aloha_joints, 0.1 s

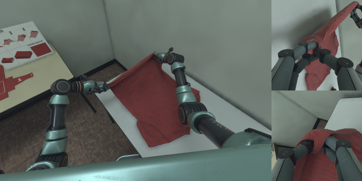R joints 37 6 66 27 -46 115, 798 -229 191, 83 24 -50, -19 -73 -66, 0, tips 0 -7 146, 12 2 147, -12 4 147. L joints 10 14 109 59 -82 116, 539 128 191, 39 -72 -57, 3 -61 79, 0, tips 0 2 145, 12 -7 147, -12 0 145. Torso joints 718. Base. Head -6 54. Camera 127 -7 710, 58 -6 -82, -10 -100 0
[0.170, 0.241, 1.895, 1.033, -1.438, 2.032, 0.00, 0.000, 0.002, 0.145, 0.012, -0.007, 0.147, -0.012, 0.000, 0.145, 0.645, 0.099, 1.146, 0.469, -0.806, 2.000, 0.00, 0.000, -0.007, 0.146, 0.012, 0.002, 0.147, -0.012, 0.004, 0.147, 0.718, 0.000, 0.000, 0.000, -0.099, 0.950]

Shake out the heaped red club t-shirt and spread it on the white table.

[0.138, 0.224, 1.942, 1.013, -1.445, 2.048, 0.00, 0.000, -0.028, 0.124, 0.012, 0.019, 0.132, -0.012, 0.019, 0.132, 0.603, 0.119, 1.211, 0.483, -0.829, 2.012, 0.00, 0.000, 0.024, 0.125, 0.012, -0.023, 0.132, -0.012, -0.022, 0.132, 0.718, 0.010, 0.006, 0.000, -0.100, 0.950]
